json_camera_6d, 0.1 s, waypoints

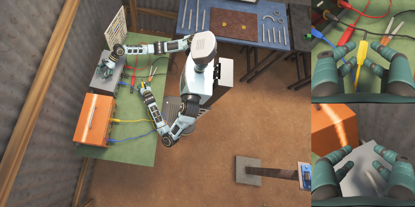R -388 -208 1272, -61 74 29, -72 -67 18, 40, tips 19 -28 131, 19 28 131, -19 28 131, -19 -28 131. L -98 -143 1403, -26 -52 81, 96 -26 13, 27, tips 19 22 131, 19 -22 131, -19 -20 133, -19 8 127. Base. Camera 2204, 5 -31 -95
{"right": {"position": [-0.388, -0.208, 1.272], "rotation": [-0.328, 0.101, -0.939, -0.721, -0.669, 0.180], "gripper": 0.040, "thumb": [0.019, -0.028, 0.131], "index": [0.019, 0.028, 0.131], "middle": [-0.019, 0.028, 0.131], "ring": [-0.019, -0.028, 0.131]}, "left": {"position": [-0.098, -0.143, 1.403], "rotation": [-0.141, -0.811, -0.567, 0.956, -0.260, 0.134], "gripper": 0.027, "thumb": [0.019, 0.022, 0.131], "index": [0.019, -0.022, 0.131], "middle": [-0.019, -0.020, 0.133], "ring": [-0.019, 0.008, 0.127]}, "base": [0.000, 0.000, 0.000]}

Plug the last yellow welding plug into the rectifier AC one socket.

{"right": {"position": [-0.387, -0.208, 1.272], "rotation": [-0.328, 0.100, -0.939, -0.722, -0.668, 0.181], "gripper": 0.040, "thumb": [0.019, -0.028, 0.131], "index": [0.019, 0.028, 0.131], "middle": [-0.019, 0.028, 0.131], "ring": [-0.019, -0.028, 0.131]}, "left": {"position": [-0.098, -0.154, 1.408], "rotation": [-0.145, -0.809, -0.569, 0.954, -0.266, 0.136], "gripper": 0.027, "thumb": [0.019, 0.021, 0.131], "index": [0.019, -0.021, 0.131], "middle": [-0.019, -0.001, 0.126], "ring": [-0.019, -0.006, 0.120]}, "base": [0.001, 0.000, 0.000]}
